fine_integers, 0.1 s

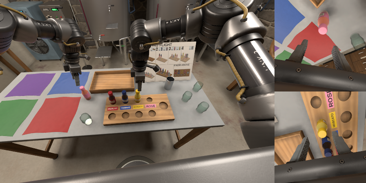R 529 -67 182, 0 0 -100, -100 7 0, 57. L 605 308 189, -15 25 -96, -86 -50 0, 60. Base. Camera 126 -8 618, 63 -8 -77, -12 -99 0
52877,-6708,18221,-21414,22967,18,5697,60503,30830,18869,-25748,14783,3861,6021,0,0,0

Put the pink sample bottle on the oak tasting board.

54232,-9760,19170,-21141,23214,14,8529,60527,30758,18837,-25742,14781,3868,6021,-1,0,0
